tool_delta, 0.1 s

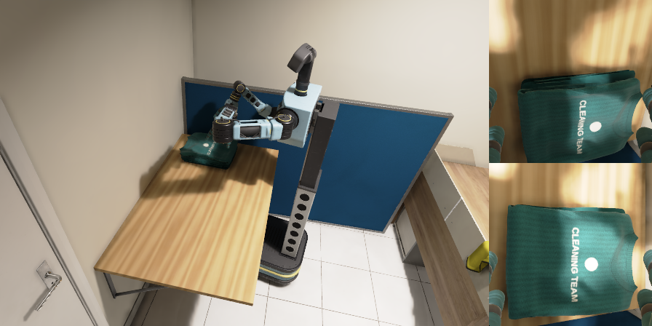R -45 955 1622, -34 91 -25, -94 -30 18, 112, tips 19 -66 131, 19 66 131, -19 66 131, -19 -66 131. L -74 979 1425, -25 96 14, -94 -28 18, 112, tips 19 66 131, 19 -66 131, -19 -66 131, -19 66 131. Base. Camera 1259, 5 62 78, 100 -8 0

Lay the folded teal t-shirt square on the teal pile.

R516522494502503500500t500500500i500500500m500500501r500500500 L514518494503500500500i500500500m500500500r500500500 B500500500
